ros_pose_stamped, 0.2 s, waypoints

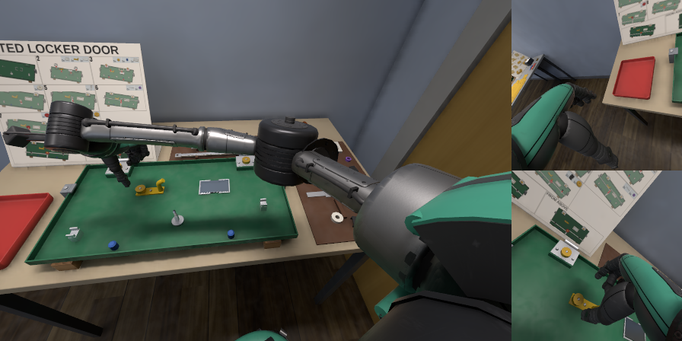R 587 32 115, 1 -1 -100, 92 -40 1, 39, tips 14 11 126, 16 85 127, 5 45 91, -10 41 66, -21 39 59. L 399 399 260, 1 -1 -100, -94 -34 -1, 96, tips 15 12 123, 21 -106 124, 4 -106 125, -13 -107 122, -28 -104 102. Base. Head -30 40. Camera 118 -42 498, 60 -38 -70, -49 -87 5
right_pose: {position: {x: 0.5871, y: 0.0321, z: 0.1150}, orientation: {x: 0.837, y: 0.548, z: 0.004, w: 0.006}}
right_gripper: {position: 0.0394}
right_thumb: {thumb_x: 0.0144, thumb_y: 0.0107, thumb_z: 0.1263}
right_index: {index_x: 0.0164, index_y: 0.0851, index_z: 0.1273}
right_middle: {middle_x: 0.0054, middle_y: 0.0450, middle_z: 0.0908}
right_ring: {ring_x: -0.0098, ring_y: 0.0405, ring_z: 0.0657}
right_little: {little_x: -0.0214, little_y: 0.0388, little_z: 0.0592}
left_pose: {position: {x: 0.3988, y: 0.3989, z: 0.2599}, orientation: {x: -0.819, y: 0.573, z: -0.005, w: 0.000}}
left_gripper: {position: 0.0960}
left_thumb: {thumb_x: 0.0151, thumb_y: 0.0120, thumb_z: 0.1231}
left_index: {index_x: 0.0211, index_y: -0.1057, index_z: 0.1242}
left_middle: {middle_x: 0.0040, middle_y: -0.1062, middle_z: 0.1253}
left_ring: {ring_x: -0.0125, ring_y: -0.1069, ring_z: 0.1215}
left_little: {little_x: -0.0281, little_y: -0.1044, little_z: 0.1022}
base: {forward: 0.0000, left: 0.0000, turn_left: 0.000}
head: {pan: -0.518, tilt: 0.692}

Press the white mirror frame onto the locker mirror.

right_pose: {position: {x: 0.5872, y: 0.0321, z: 0.1149}, orientation: {x: 0.837, y: 0.548, z: 0.004, w: 0.006}}
right_gripper: {position: 0.0942}
right_thumb: {thumb_x: 0.0154, thumb_y: -0.0123, thumb_z: 0.1233}
right_index: {index_x: 0.0224, index_y: 0.1035, index_z: 0.1251}
right_middle: {middle_x: 0.0044, middle_y: 0.0990, middle_z: 0.1268}
right_ring: {ring_x: -0.0098, ring_y: 0.0405, ring_z: 0.0659}
right_little: {little_x: -0.0212, little_y: 0.0389, little_z: 0.0593}
left_pose: {position: {x: 0.3988, y: 0.3988, z: 0.2599}, orientation: {x: -0.819, y: 0.573, z: -0.005, w: 0.000}}
head: {pan: -0.517, tilt: 0.691}
